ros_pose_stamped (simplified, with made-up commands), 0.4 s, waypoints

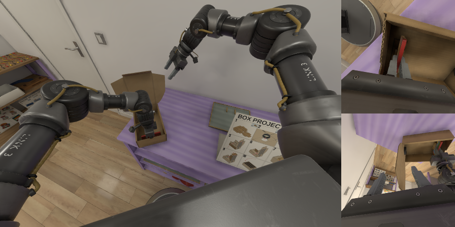R 700 -161 338, 20 51 -84, -97 -2 -24, 70. L 494 9 53, 1 0 -100, 100 2 1, 8. Base. Head -15 50. Camera 125 -20 679, 62 -17 -77, -26 -97 0
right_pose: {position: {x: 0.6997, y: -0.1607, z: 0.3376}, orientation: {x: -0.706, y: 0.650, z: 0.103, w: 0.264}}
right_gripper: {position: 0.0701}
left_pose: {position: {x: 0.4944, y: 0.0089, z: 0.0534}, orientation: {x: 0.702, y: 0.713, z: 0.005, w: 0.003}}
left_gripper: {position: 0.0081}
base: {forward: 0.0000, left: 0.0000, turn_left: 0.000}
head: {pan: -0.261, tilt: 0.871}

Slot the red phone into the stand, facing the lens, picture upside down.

right_pose: {position: {x: 0.6999, y: -0.1607, z: 0.3374}, orientation: {x: -0.706, y: 0.650, z: 0.103, w: 0.264}}
right_gripper: {position: 0.0301}
left_pose: {position: {x: 0.4947, y: 0.0088, z: 0.0522}, orientation: {x: 0.702, y: 0.713, z: 0.002, w: -0.001}}
left_gripper: {position: 0.0261}
base: {forward: 0.0002, left: 0.0000, turn_left: 0.000}
